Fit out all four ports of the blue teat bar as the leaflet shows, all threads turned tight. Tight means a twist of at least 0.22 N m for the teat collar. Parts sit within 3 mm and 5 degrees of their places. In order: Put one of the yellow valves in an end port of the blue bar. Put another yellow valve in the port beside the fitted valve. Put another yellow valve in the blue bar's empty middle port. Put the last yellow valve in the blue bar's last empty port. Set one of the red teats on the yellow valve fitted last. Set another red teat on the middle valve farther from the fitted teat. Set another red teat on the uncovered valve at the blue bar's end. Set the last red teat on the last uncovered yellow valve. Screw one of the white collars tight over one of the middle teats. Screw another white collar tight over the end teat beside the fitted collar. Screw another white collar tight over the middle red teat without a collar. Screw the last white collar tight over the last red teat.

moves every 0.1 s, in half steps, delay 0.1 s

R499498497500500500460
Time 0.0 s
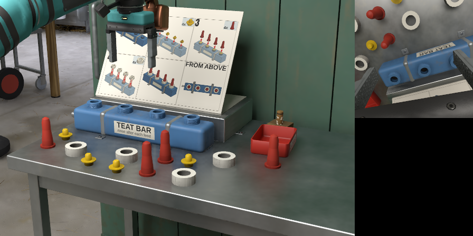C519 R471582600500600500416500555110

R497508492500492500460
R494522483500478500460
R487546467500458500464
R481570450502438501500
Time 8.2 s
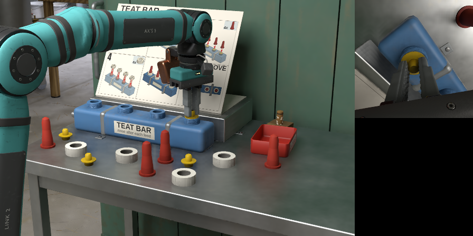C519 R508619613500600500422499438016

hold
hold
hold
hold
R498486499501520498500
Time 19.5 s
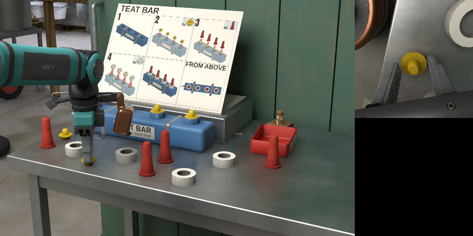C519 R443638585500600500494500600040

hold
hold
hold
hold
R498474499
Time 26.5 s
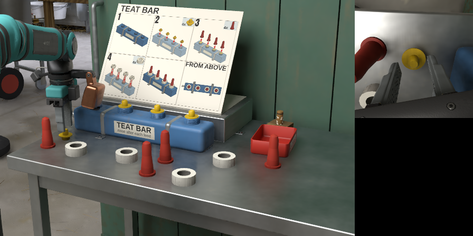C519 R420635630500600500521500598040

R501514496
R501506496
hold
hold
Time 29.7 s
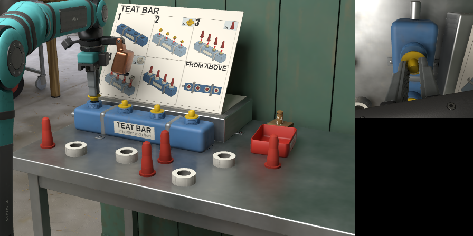C519 R439616650500600500521500598016

R501516498
R501516498
hold
R499504497
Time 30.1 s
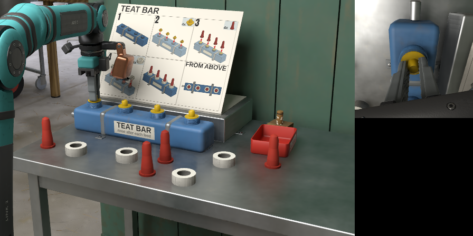C519 R439620650500600500521500598016

hold
hold
R501500498500500500524
hold
hold
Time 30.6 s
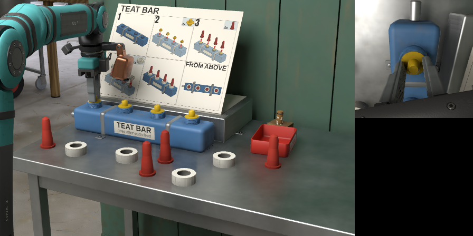C519 R439620650500600500521500598036

hold
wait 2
R500482496
R496466490
R477458467
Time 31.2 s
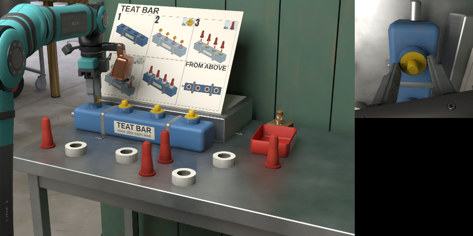C519 R439620650500600500521500598040

R454464443
R435476420
R426486410
R423496407
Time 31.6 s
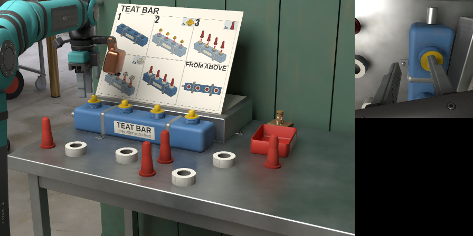C519 R432614642500600500521500598040

R423500407
R426506410
R433510415
R447516434
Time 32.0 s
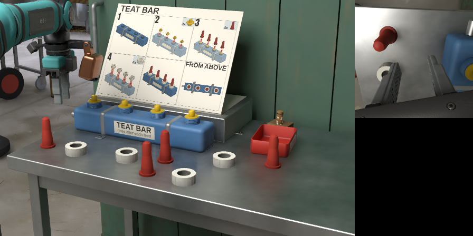C519 R419614626500600500521500598040

R463518453
R480514475
R492506488
hold
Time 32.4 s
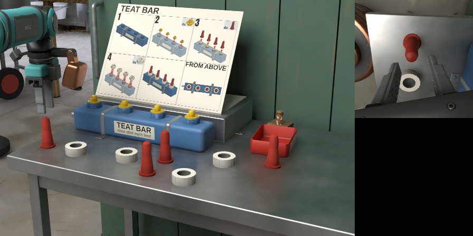C519 R411617617500600500521500598040

hold
R501522498
R501548498
R501574498
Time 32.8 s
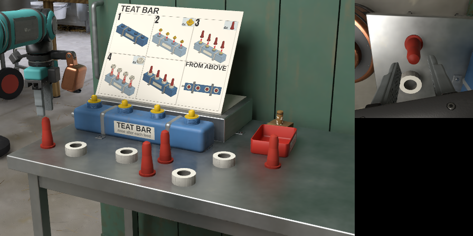C519 R411619617500600500521500598040

R499584497
R499580497
R499570497
R501550498
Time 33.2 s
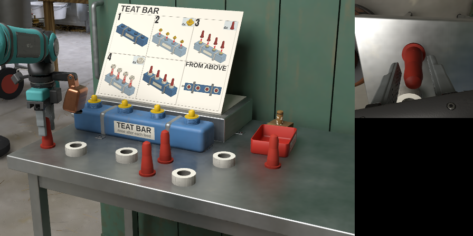C519 R410634617500600499521501598040

R501534498
R501516498
R499508497
hold
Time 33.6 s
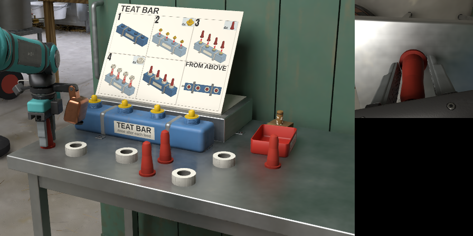C519 R411640617500600500521500598040

hold
hold
R501496496500500500497
R501496496500500500496
hold
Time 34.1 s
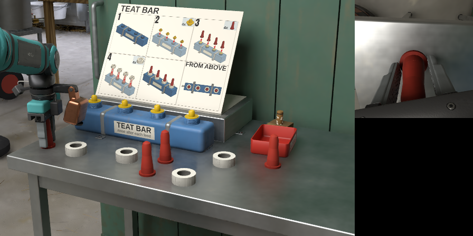C519 R410641617500600500521500598038

R501498498502500501497
hold
R501498498500500500497
hold
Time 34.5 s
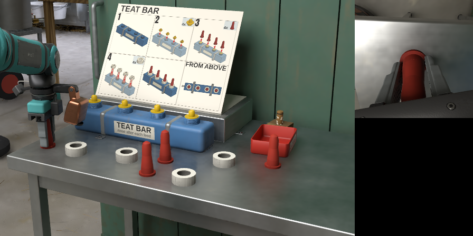C519 R411640617500600500521500598033

hold
hold
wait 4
R501474498500500500497
R502448501500500500496
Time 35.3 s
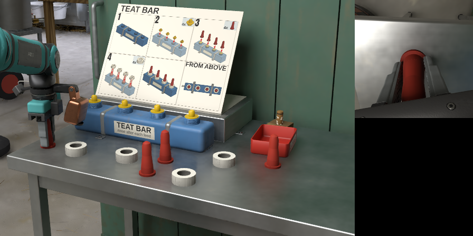C519 R411640617500600500521500598030

R514414514502500501509
R528396533502500501497
R548396553
R563408570
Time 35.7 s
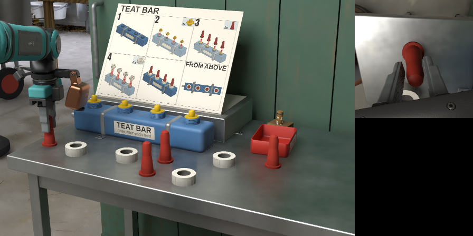C519 R413628619500600500521500598029

R573426583500500500497
R580440592
R577456589501500498497
R554474560
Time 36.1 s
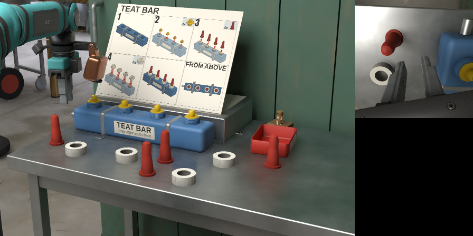C519 R424614633499600500521500598023

R526488527501500498497
hold
R501496496500500500497
R501498498
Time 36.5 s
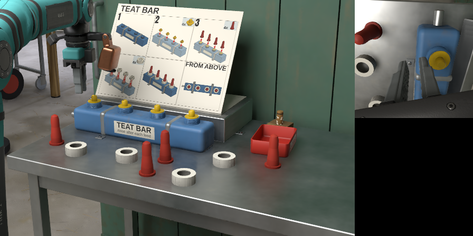C519 R431611641500600500521500598017

R501498498500500500497
hold
R500496496500500500497
hold
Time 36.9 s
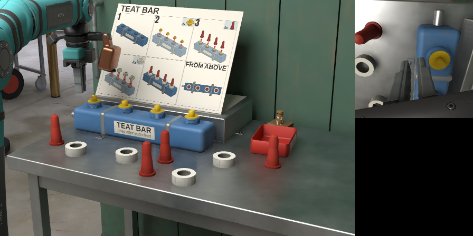C519 R431611641500600500521500598011

R498498495500500500533
R489500485
R478502470
R461506448
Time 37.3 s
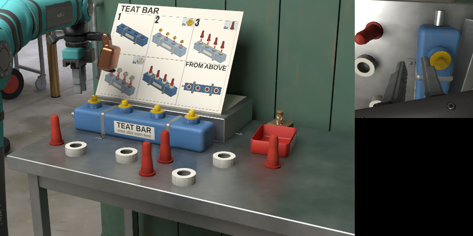C519 R430611640500600500521500598033

R449510434
R442514425
R445518428
R456522442
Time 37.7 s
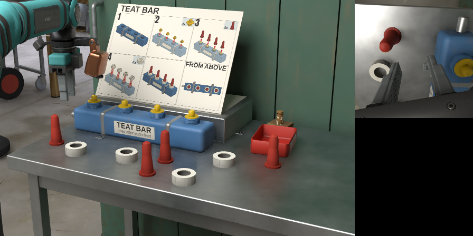C519 R422613630501600500521500598038

R469522460
R483516478
hold
hold
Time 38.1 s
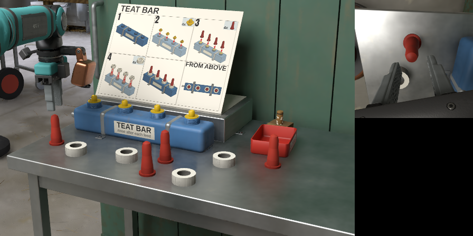C519 R416617622501600500521500598038

hold
R501502498
R501522496
R500548496
R500572496
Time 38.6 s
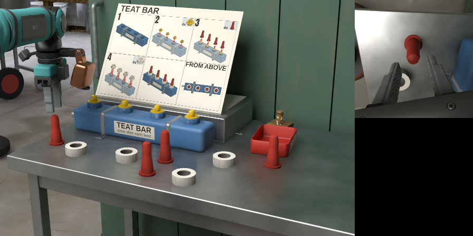C519 R416619622500600500521500598038

R499582497
R501580498
R501570498
R501552496
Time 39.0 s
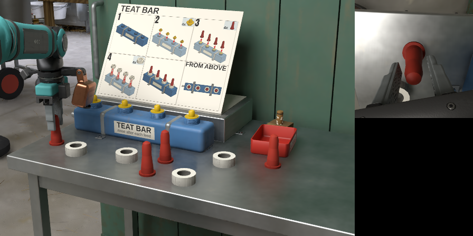C519 R415632622500600500521500598038

R500532496
R499516497
R501506498
R501502498
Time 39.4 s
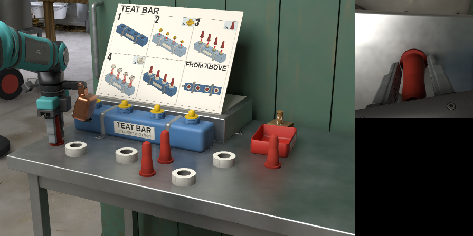C519 R415640622500600500521500598038

hold
hold
hold
R501496498500500500497
R501496498500500500496
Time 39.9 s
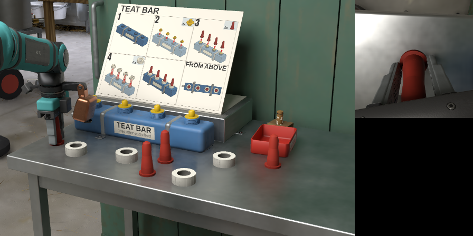C519 R415641622500600500521500598038

hold
R499498497502500501497
hold
R499498497500500500497
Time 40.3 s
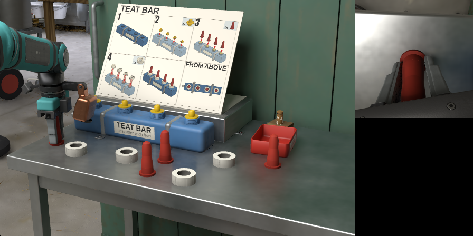C519 R416640622500600500521500598031

R501498498
hold
hold
hold
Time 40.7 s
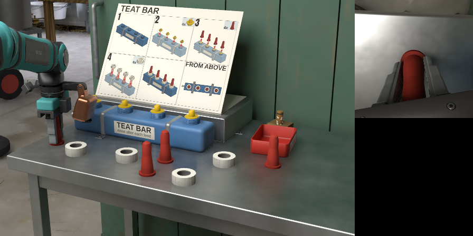C519 R415641622500600500521500598029

hold
R501480498
R503458499
R508426507
R519404518
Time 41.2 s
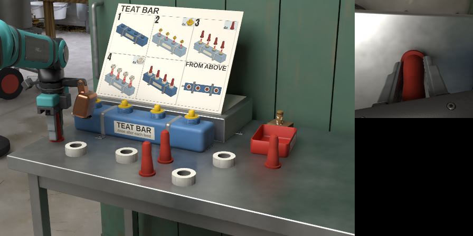C519 R416637622500600500521500598029

R534396539
R549400556
R563416575
R572432585
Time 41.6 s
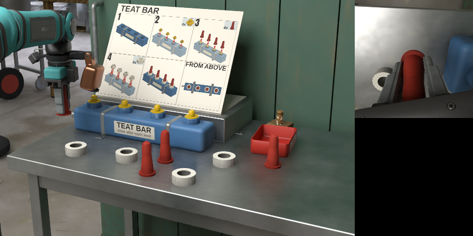C519 R422619630500600500521500598029

R575446588
R572458585
R560476567
R544492547
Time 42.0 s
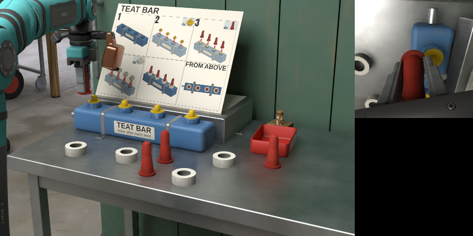C519 R434610645500600499521501598029

R525500525
hold
hold
hold
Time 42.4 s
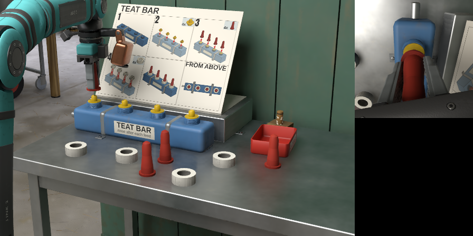C519 R439610650500600500521500598029

R501508498
R501518498
R501522496
R501520496
R500516496
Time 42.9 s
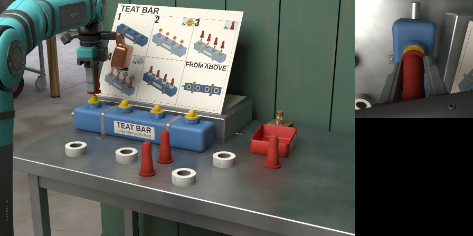C519 R439613650500600500521500598029

R499514497
R501512498
R501512498
R501512498
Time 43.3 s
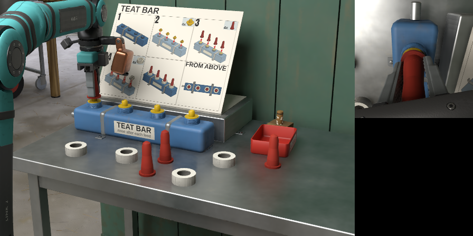C519 R439616650500600500521500598029

R501510498
R501508496
hold
hold
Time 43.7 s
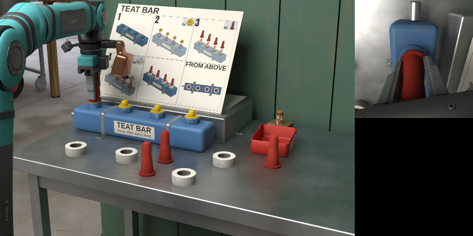C519 R439618650500600500521500598029

R499500497500500500496
R499500497500500500509
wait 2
R501500498502500501509
hold
R501500498500500500509
R501500498500500500500
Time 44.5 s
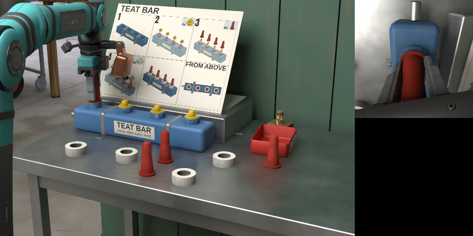C519 R439619650500600500521500598030

R501500498500500500509
hold
R499500497500500500510
R499500497500500500508
hold
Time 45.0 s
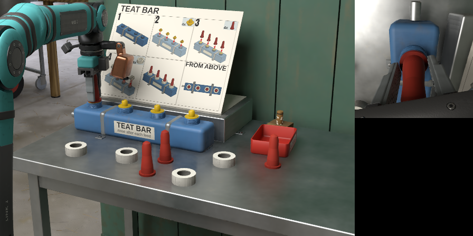C519 R439619650500600500521500598040

R501496496
hold
hold
hold
R501478498500502500500
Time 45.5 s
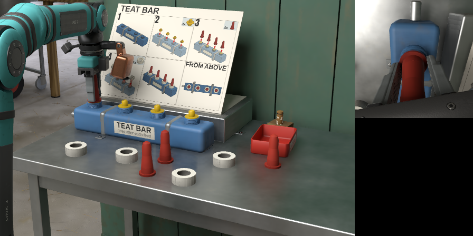C519 R439619650500600500521500598038

R501458498500504500500
R499426497500506500500
R501402496502508501500
R507384488500510500500
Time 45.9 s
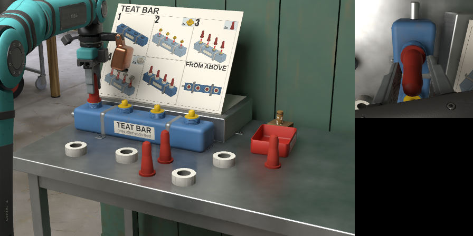C519 R439611650500600500524500597038

R518382477500510500500
R541406452500510500500
R561438427500510500500
R577478410500510500500
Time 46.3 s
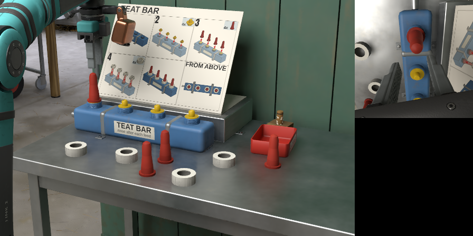C519 R443593645500600500530500596038

R581510405500510500500
R581530405500510500500
R581540405500510500500
R581542405500510500500
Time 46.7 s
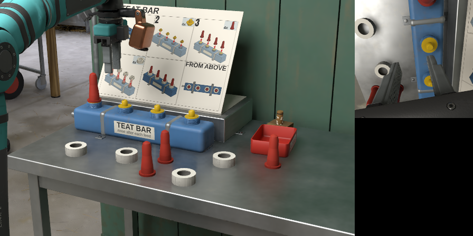C519 R457594629500600500535500593038

R581542405498510499500
R581542405499510497500
R580542407499510497500
R578544406501510498500
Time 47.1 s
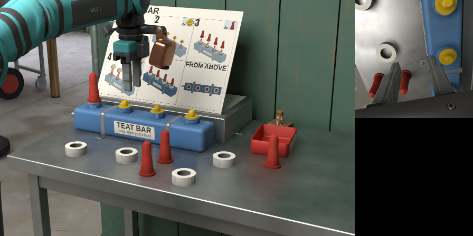C519 R471602612500600500541500591038

R577546408500510500500
R574548411498510499500
R569548418499510497500
R553544437499508497500
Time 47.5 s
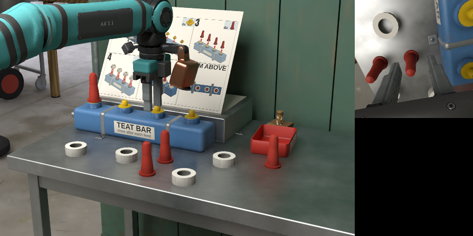C519 R485611596499600500547500588038

R537538456501506498500
R517524479
R506510490
hold
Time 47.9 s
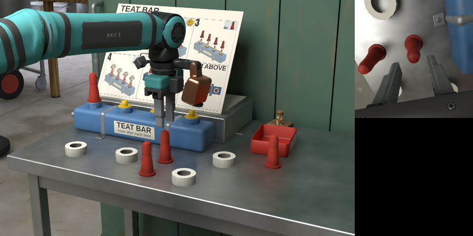C519 R491617589500600501550500587038

hold
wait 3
R497498501
hold
hold
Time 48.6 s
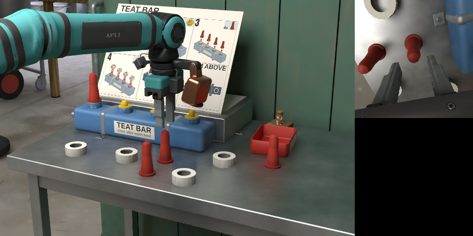C519 R491617589500600500550500587038

hold
R498522499
R496550499
R496576499
R498584499
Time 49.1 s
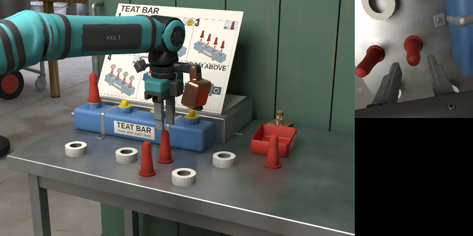C519 R491621589500600500550500587038

R498580499
R498570499
R499552497
R499534497
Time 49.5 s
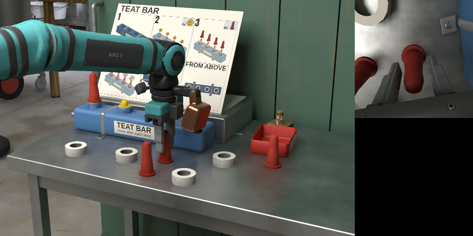C519 R491635590500600500550500587038

R501518498
R498508499
hold
R498498499
